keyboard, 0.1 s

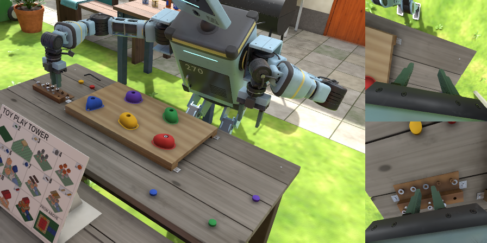R -511 839 1540, 0 100 0, 81 0 -59, 26. L 321 729 1172, 0 100 0, 86 0 -51, 62. Base. Camera 1684, 5 54 84, 100 -9 0

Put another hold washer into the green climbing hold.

-
